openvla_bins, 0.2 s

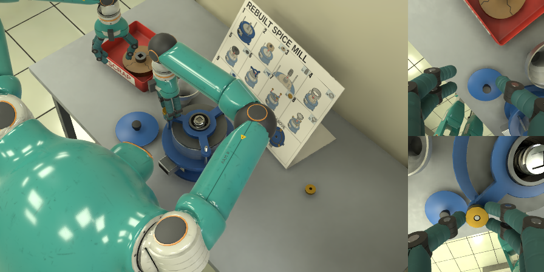R -99 -74 1524, -1 57 82, 47 73 -50, 23, tips 0 -21 146, 12 19 147, -12 19 147. L -248 -227 1591, -1 56 83, 100 -5 5, 49, tips 0 34 145, 12 -32 147, -12 -32 146. Base. Camera 1382, 1 -57 -82

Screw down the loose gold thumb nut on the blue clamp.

128 128 128 127 154 165 16 128 136 126 128 123 127 128 126 127 128 128 128 128 128 128 99 128 128 128 128 128 128 128 128 128 128 128 128
